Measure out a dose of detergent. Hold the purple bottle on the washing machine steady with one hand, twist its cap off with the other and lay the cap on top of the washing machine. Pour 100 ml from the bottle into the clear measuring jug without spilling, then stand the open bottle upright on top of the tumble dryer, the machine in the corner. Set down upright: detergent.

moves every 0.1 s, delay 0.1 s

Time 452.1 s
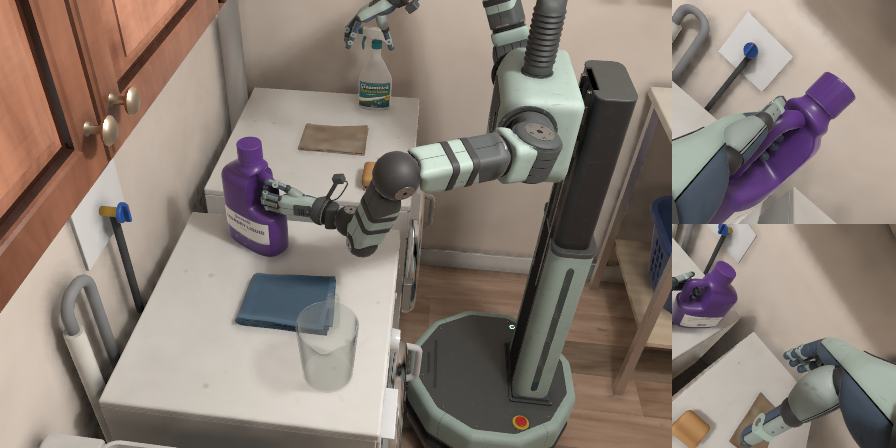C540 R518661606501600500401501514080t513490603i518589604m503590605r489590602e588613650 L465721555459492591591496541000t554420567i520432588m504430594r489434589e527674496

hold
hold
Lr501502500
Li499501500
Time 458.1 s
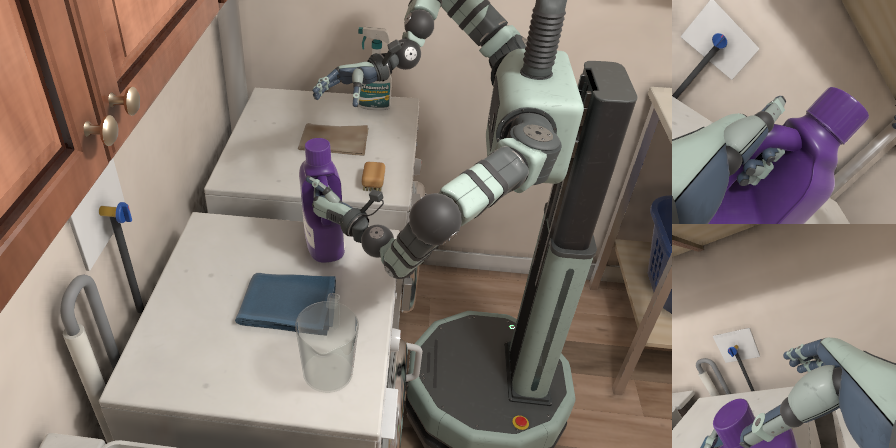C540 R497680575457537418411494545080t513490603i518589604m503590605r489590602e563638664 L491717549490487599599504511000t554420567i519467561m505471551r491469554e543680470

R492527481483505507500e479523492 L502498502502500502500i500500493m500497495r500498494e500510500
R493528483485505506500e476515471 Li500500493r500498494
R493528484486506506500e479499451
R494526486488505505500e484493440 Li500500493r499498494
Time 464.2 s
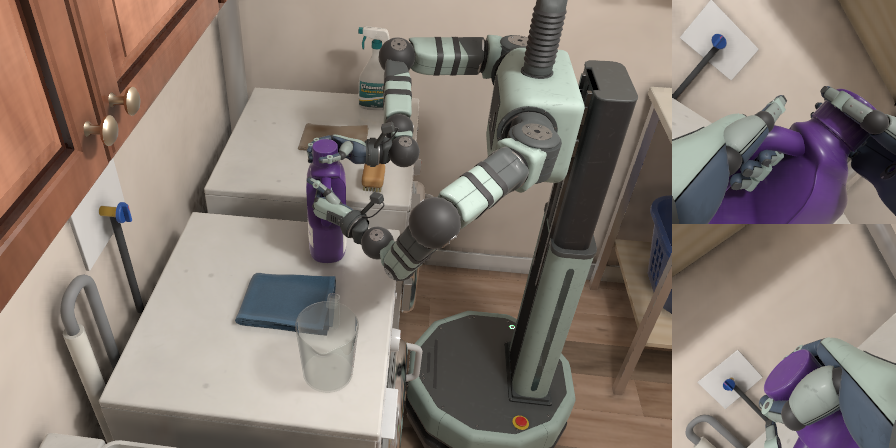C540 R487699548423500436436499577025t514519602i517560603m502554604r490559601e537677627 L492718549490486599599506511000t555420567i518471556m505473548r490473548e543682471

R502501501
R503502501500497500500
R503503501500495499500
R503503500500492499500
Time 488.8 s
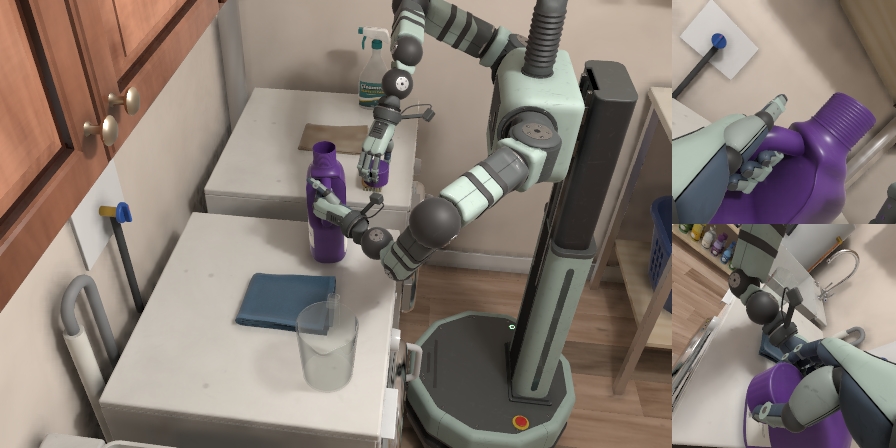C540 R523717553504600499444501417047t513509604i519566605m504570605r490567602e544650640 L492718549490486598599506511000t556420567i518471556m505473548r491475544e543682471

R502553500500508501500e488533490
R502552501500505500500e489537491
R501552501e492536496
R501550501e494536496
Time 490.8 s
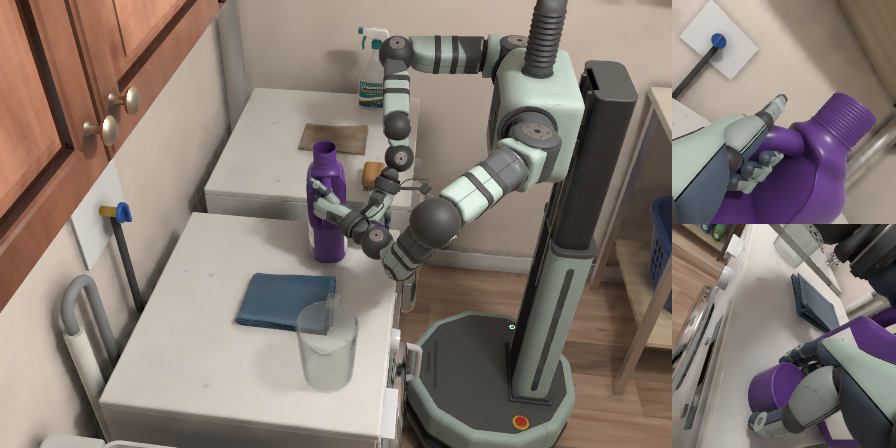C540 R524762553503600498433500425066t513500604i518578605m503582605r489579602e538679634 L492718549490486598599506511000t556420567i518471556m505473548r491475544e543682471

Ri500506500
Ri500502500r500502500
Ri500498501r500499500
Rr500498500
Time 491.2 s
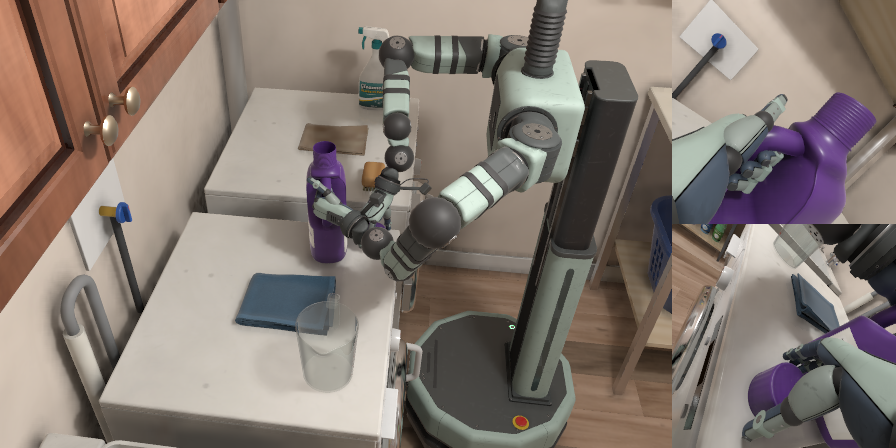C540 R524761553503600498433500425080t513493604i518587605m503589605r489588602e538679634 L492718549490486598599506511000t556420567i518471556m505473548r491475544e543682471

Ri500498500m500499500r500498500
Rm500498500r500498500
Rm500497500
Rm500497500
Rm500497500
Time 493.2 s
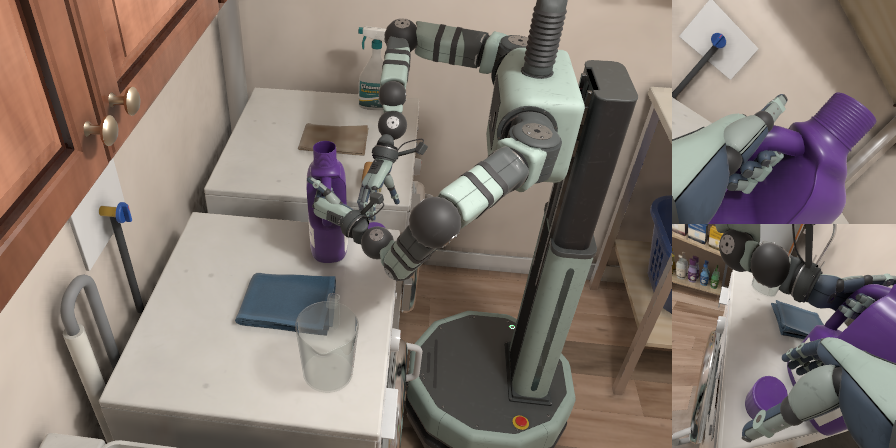C540 R528743557526592470428498430078t513493604i518584605m503585605r489585602e542676653 L492718550490486598599506511000t556420567i518471556m505473548r491475544e543682471

R508495510486503488500
R508495510486503487500
R508495510486503487500
R507495510486503488500
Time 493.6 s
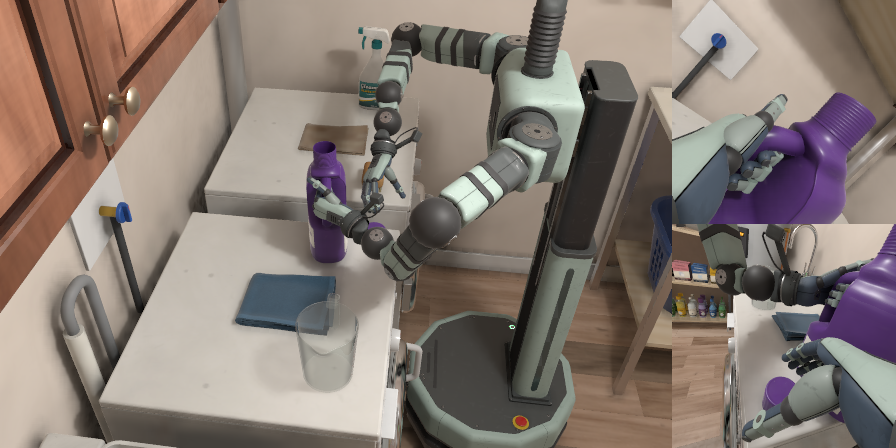C540 R531740561540578452425497434078t513493604i518584605m503585605r489585602e548683665 L492718549490486598599506511000t556420567i518471556m505473548r491475544e543682471

R507495510487503488500
R507495510487503488500
R507496508488503489500
R506497506491502492500e512515510
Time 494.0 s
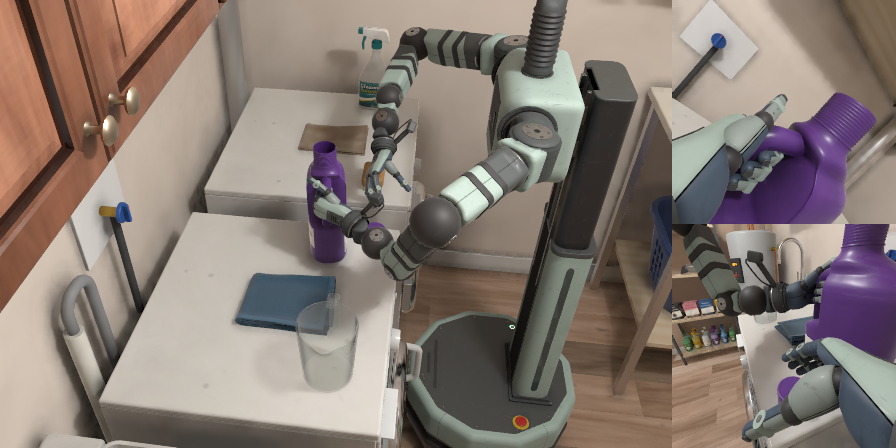C540 R534738565549559436422498438078t513493604i518584605m503585605r489585602e554690673 L492718550490486598599506511000t556420567i518471556m505473548r491475544e543682471

R504498504494501495500
hold
hold
hold
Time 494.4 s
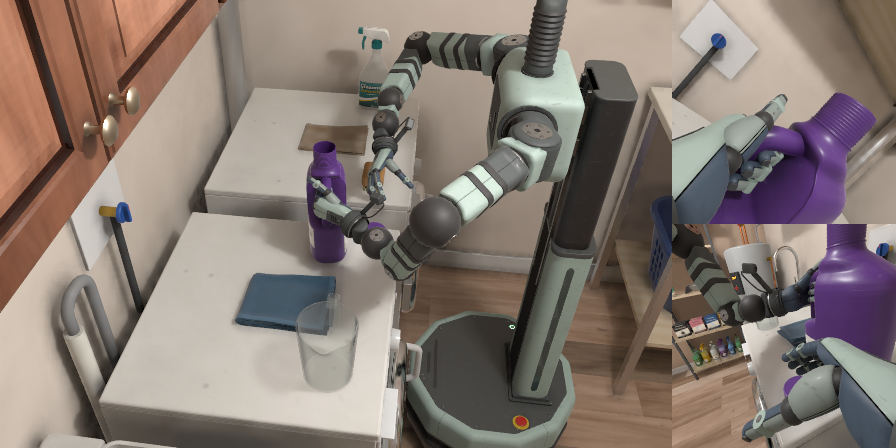C540 R535737566552551432421498439078t513493604i518584605m503585605r489585602e558694676 L492718550490486598599506511000t556420567i518471556m505473548r491475544e543682471

hold
hold
hold
R501500500
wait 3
L501496499500500500500
L501493499499500501500
L500488498498499501500
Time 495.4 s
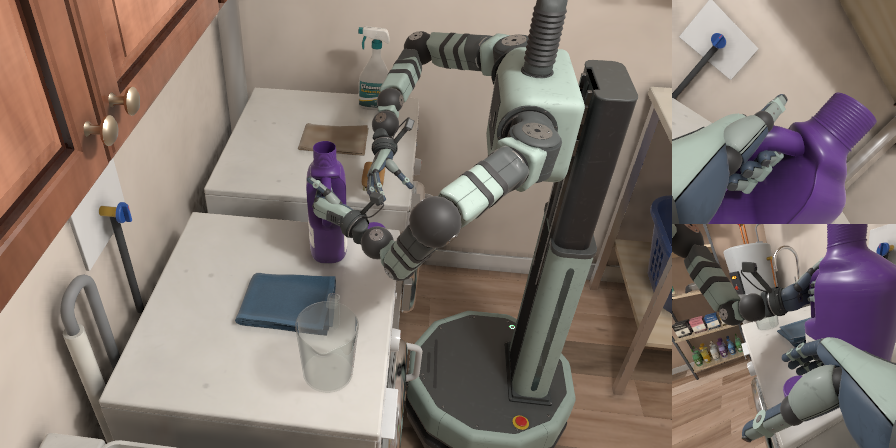C540 R535737566552551432421499439078t513493604i518584605m503585605r489585602e558694676 L492718549490487599599506511000t556420567i518471556m505473548r491475544e543682471

L500482499496499501500
L500475499494498501500
L501470500493498501500r499495496
L501469498491497501500
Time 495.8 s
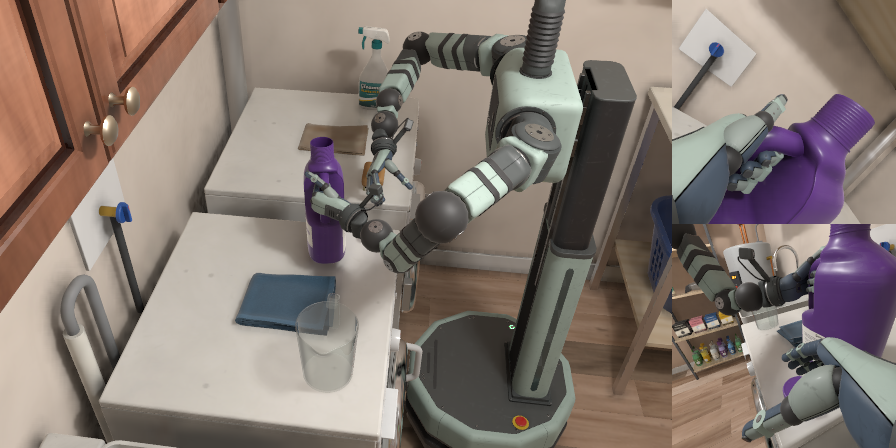C540 R534737565552551432421499439078t513493604i518584605m503585605r489585602e558694676 L490713548488494599599507512000t556420567i518471556m505473548r491475544e546676468

L500468495490496500500
L498467491490495500500
L498466489490495499500e530474487
L498470489490495499500
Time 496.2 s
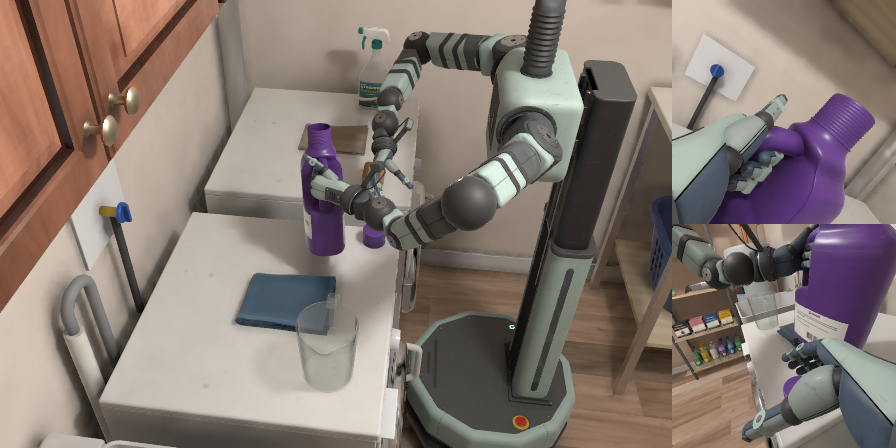C540 R535737566552551432421499439078t513493604i518584605m503585605r489585602e558694676 L489703545482508598598508517000t556420567i518471556m505473548r491475544e555665462

L499473491491496500500
L500479495493497500500
L500484498
L501490500
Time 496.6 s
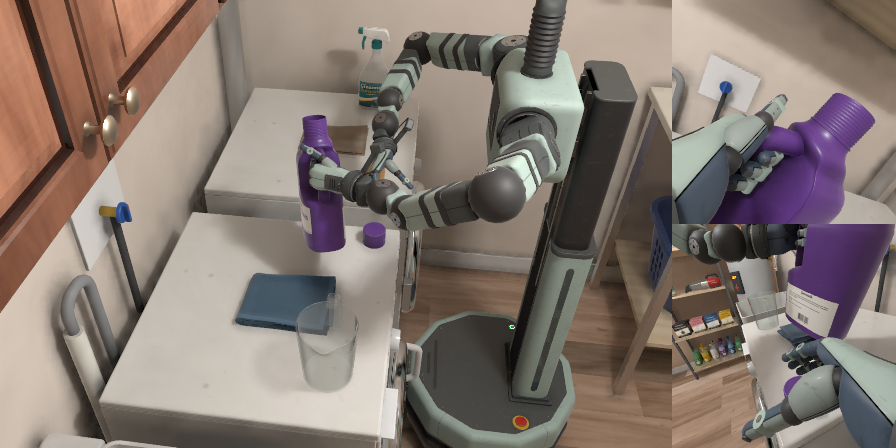C540 R535737565552551432421499439078t513493604i518584605m503585605r489585602e558694676 L488695541477518596597509522000t556420567i518471556m505473548r490475544e565657459

L502493500498500501500
hold
hold
L503494501498500500500
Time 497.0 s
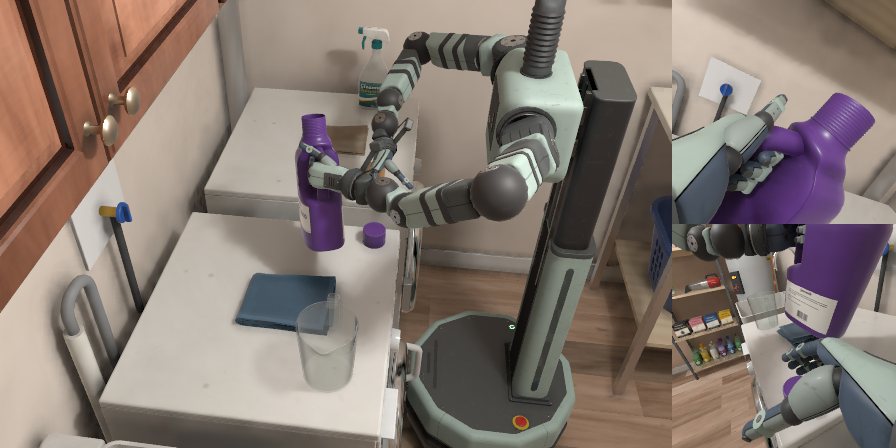C540 R534737565552551432421499439078t513493604i518584605m503585605r489585602e558694676 L488695541477519595597509522000t556420567i518471556m505473548r490475544e565656458

hold
L503493500
L502490498498499500500
L502484494496498499500
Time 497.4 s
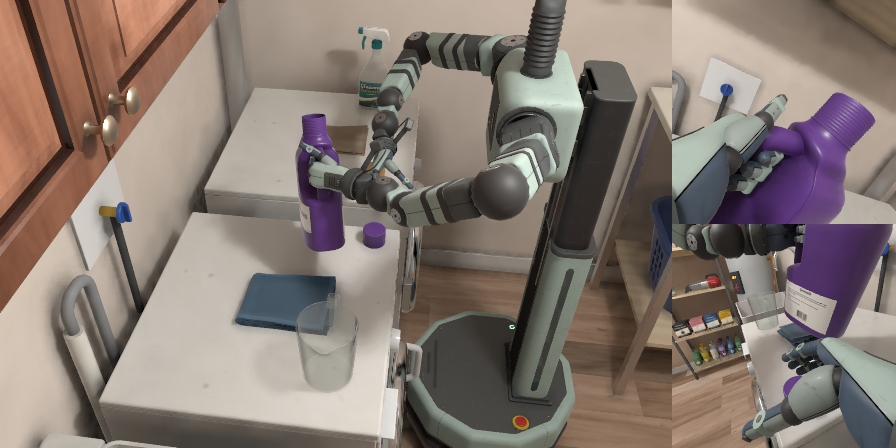C540 R534737565552551432421499439078t513493604i518584605m503585605r489585602e558694676 L488694541477519595597509522000t556420567i518471556m505473548r490475544e566656458

L502478489495496499500
L502474486494495499500
L502475487494496499500e513469511
L502475487494496500500e504446532
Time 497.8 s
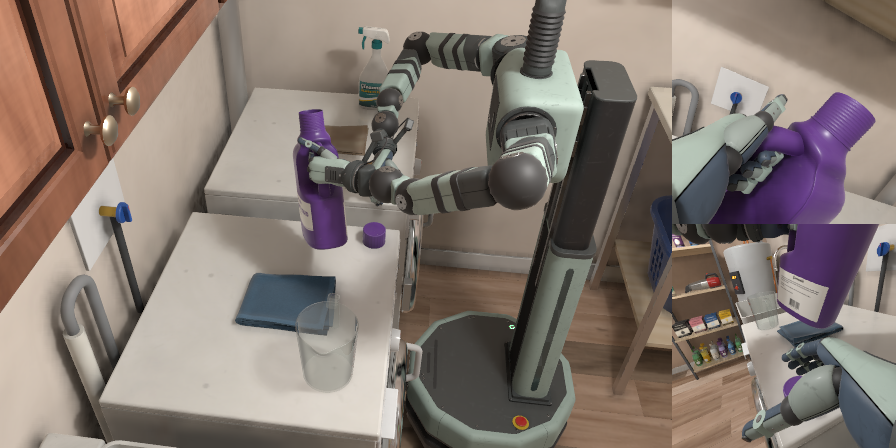C540 R535737565552551432421499439078t513493604i518584605m503585605r489585602e558694676 L487688536472525593596508527000t556420567i518471556m505473548r490475544e572650458

L502476487494496499500e498433552
L501472484493495499500e498431568
L502468481492494499500e500442573
L503467474491493499500e502455571
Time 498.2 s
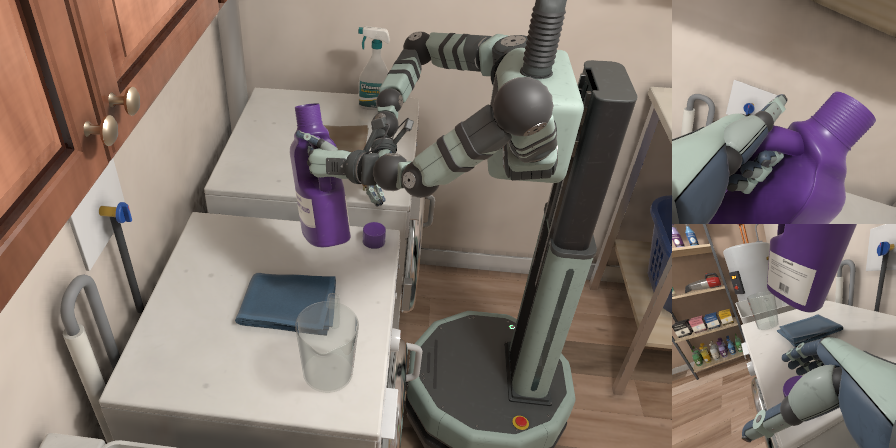C540 R534737565552551432421499439078t513493604i518584605m503585605r489585602e558694676 L487680529467531589594509532000t556420567i518471556m505473548r490475544e573626475

L504469467491492498500e503470563
L504473463491492497500e503481550
L505476461491492496500e502488538
L506479460490492496500e499493531
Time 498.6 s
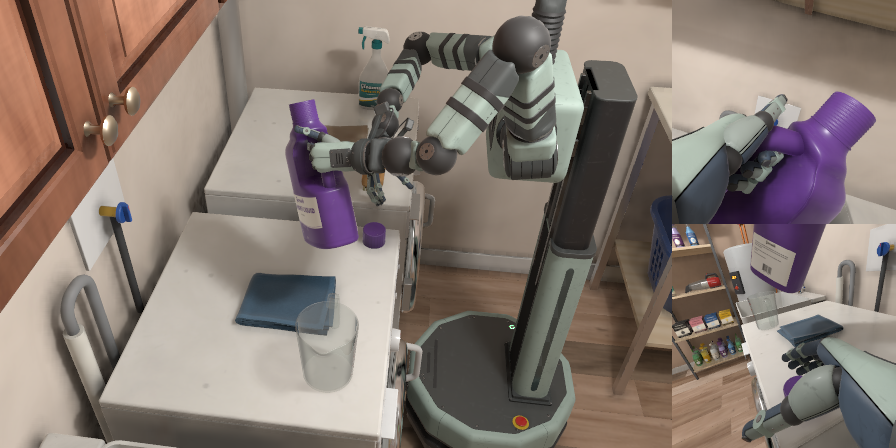C540 R535737565552551432421499439078t513493604i518584605m503585605r489585602e558694676 L487671515458541581590509542000t556420567i518471556m505473548r490475544e576612499

L506481460490491496500e494497527
L508484460490492496500e488500523
L509486461491492496500e484502518
L510491462491492495500e481505513
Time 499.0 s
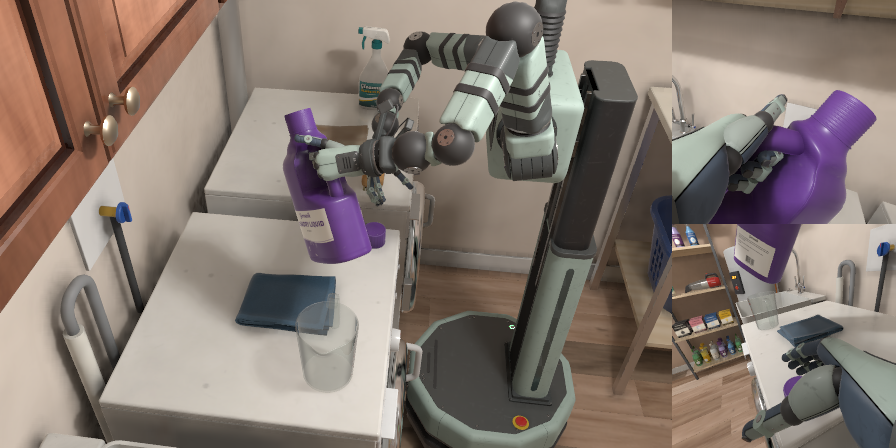C540 R535737565552551432421499439078t513493604i518584605m503585605r489585602e558694676 L488666497451551571585510551000t556420567i518471556m505473549r490474545e574610509

L512495463491493495500e482506508
L514498464491493495500e489505500
L514499464491493494500e495504494
L515499464491493494500
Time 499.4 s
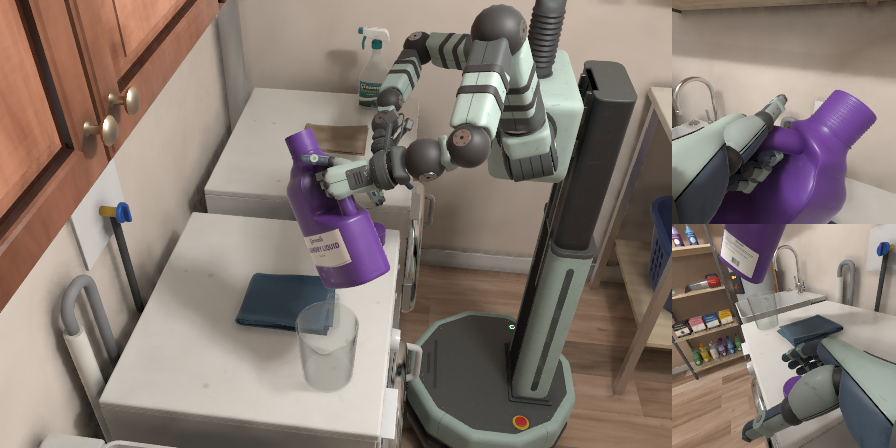C540 R534737565552551432421499439078t513493604i518584605m503585605r489585602e558694676 L492667480447558561580510559000t556420567i518471556m505473549r490474545e569611511

L515500465491494494500
L514501466492494494500
L514503468492494494500
L515505471492495494500
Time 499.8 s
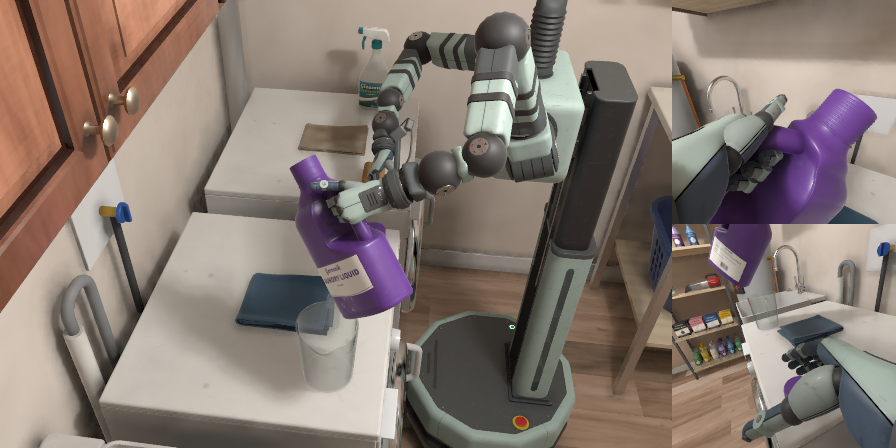C540 R535737565552552432421499439078t513493604i518584605m503585605r489585602e558694676 L496670465445566552575510566000t556420567i518471556m505473549r490474545e569612506

L516506474492496494500
L517508478493496495500
L517510482493497494500e488508493
L517511484493498493500e482511494
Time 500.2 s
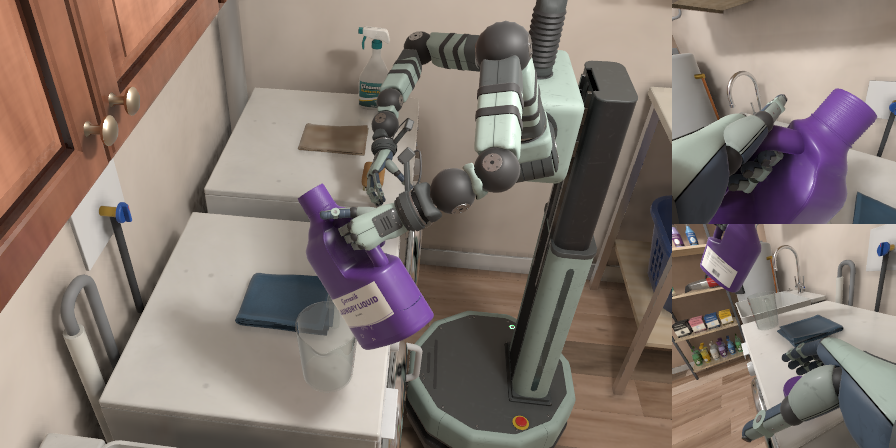C540 R535737565552552432421499439078t513493604i518584605m503585605r489585602e558694676 L501676453445571545571510570000t556420567i518471556m505473549r490474545e569614500

L516511486493498494500e483511494
L516512486494497494500
L516512486494498494500
L517511486494498494500
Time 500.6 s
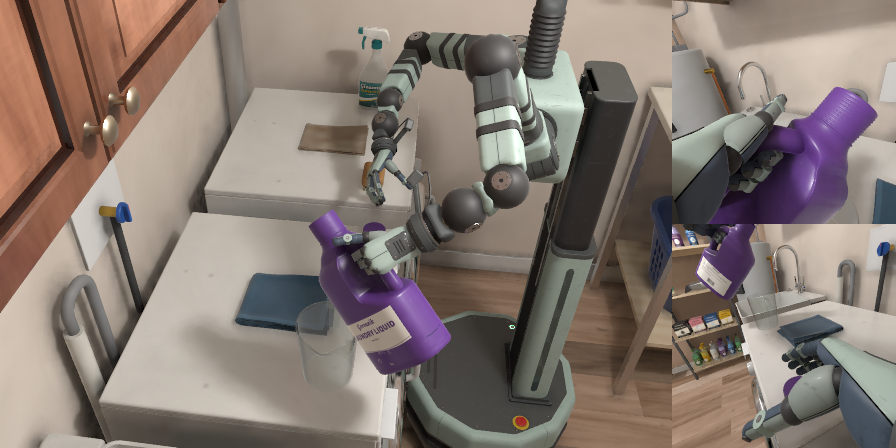C540 R534737565552551432421499439078t513493604i518584605m503585605r489585602e558694677 L507684446448575540569510572000t556420566i518471556m505473549r490474546e564618496

L517511486494498494500
L516510487494498494500
L515510488494499494500
L513507489494499495500
